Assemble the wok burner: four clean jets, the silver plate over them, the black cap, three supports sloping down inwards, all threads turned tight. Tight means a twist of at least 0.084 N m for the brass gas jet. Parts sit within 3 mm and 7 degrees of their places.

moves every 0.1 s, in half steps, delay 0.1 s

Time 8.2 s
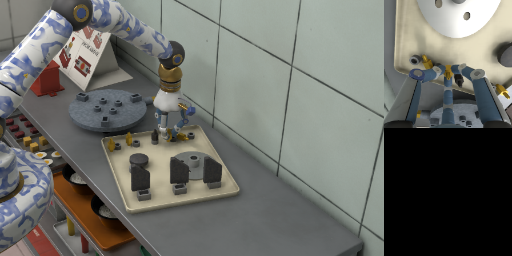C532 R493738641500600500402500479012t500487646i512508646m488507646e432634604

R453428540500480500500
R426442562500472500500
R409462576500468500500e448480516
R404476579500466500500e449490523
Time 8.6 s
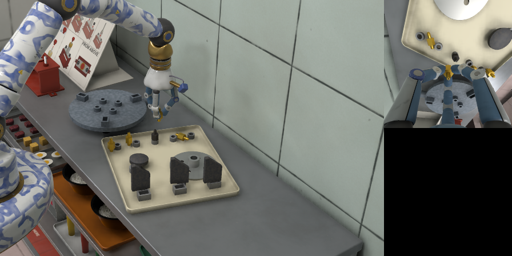C532 R482725651501600501407501464012t500487646i512508646m488507646e423628604

R404490579500464500500
R404496582500464500500
R404502582500464500500
R405508581500466500500
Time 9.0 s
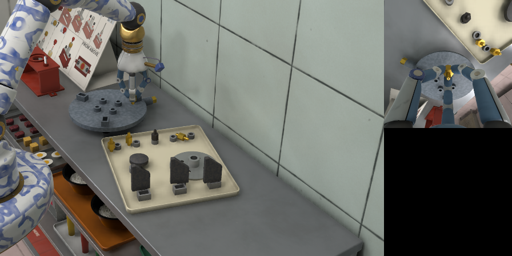C532 R461723668501600501419501441012t500487646i512508646m488507646e414628610

R413512572500466503500
R425514563501468501500
R446514545501476501500
R465512527500484500500
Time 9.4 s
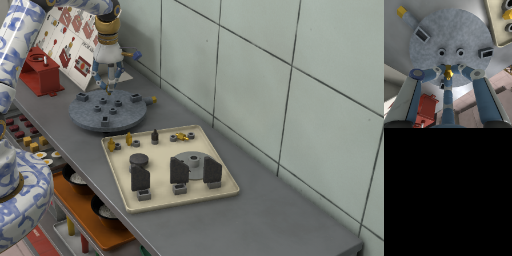C532 R445725682501600500434501425012t500487646i512508646m488507646e411631615

R485508513500492500500
hold
R500498500
R501498499501500501500
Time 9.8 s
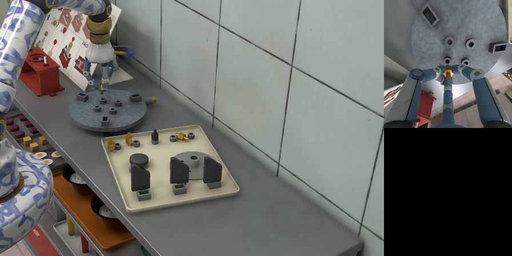C532 R440727686501600500440501420012t500487646i512508646m488507646e410633617

hold
hold
R501508501
R503518503
